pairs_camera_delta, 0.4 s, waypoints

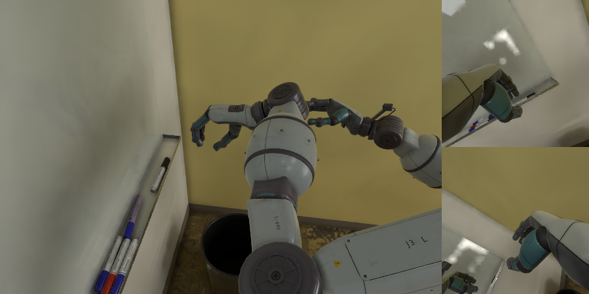R 283 -103 1054, -98 14 -16, -22 -63 75, 50, tips 21 23 153, 30 93 155, 5 93 154. L -31 -16 919, -42 66 62, 90 41 17, 28, tips 21 -34 153, 30 -82 155, 6 -83 155. Camera 1427, 0 -76 -64

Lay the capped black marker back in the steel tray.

done
